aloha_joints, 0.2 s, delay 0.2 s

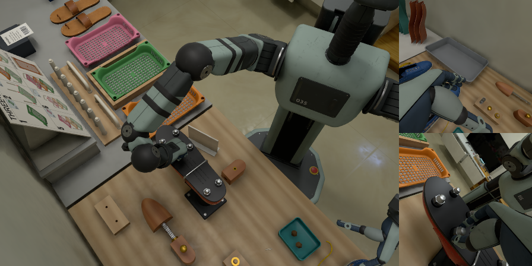R joints 129 19 -13 71 -69 -96 -116, 441 -319 188, 0 0 -100, -96 27 0, 6, tips 13 25 105, 13 52 106, 6 37 63, -8 34 55. L joints 145 50 65 111 57 -9 36, 529 156 355, 24 -75 -61, -78 -52 33, 81, tips 13 10 103, 18 -89 104, 3 -89 105, -11 -90 102. Torso joints 674. Base. Camera 775 -75 1093, -43 -21 -88, -43 90 0
[2.529, 0.877, 1.128, 1.940, 1.000, -0.150, 0.627, 1.00, 0.013, 0.010, 0.103, 0.018, -0.089, 0.104, 0.003, -0.089, 0.105, -0.011, -0.090, 0.102, 2.259, 0.324, -0.226, 1.248, -1.203, -1.668, -2.021, 0.08, 0.013, 0.025, 0.105, 0.013, 0.052, 0.106, 0.006, 0.037, 0.063, -0.008, 0.034, 0.055, 0.674, 0.000, 0.000, 0.000]

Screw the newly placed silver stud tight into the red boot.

[2.529, 0.876, 1.128, 1.939, 1.000, -0.150, 0.627, 1.00, 0.013, 0.010, 0.103, 0.018, -0.089, 0.104, 0.003, -0.089, 0.105, -0.011, -0.090, 0.102, 2.271, 0.358, -0.207, 1.260, -1.146, -1.649, -1.982, 0.00, 0.014, 0.041, 0.100, 0.015, 0.038, 0.101, 0.006, 0.037, 0.059, -0.008, 0.034, 0.052, 0.674, 0.000, 0.000, 0.000]
